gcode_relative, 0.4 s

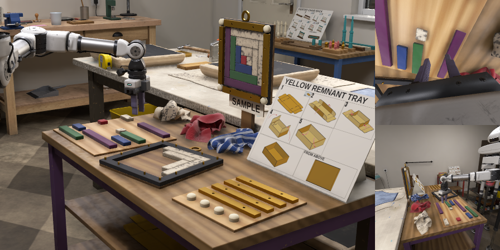R 791 89 96, 1 -1 -100, 86 51 0, 38. Base. Camera -234 -1726 642, 54 79 -28, 83 -56 0

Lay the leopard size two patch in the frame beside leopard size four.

G91 G1 X19.4 Y85.0 Z-6.2 A0.1 B0.2 C-15.6 S37.5
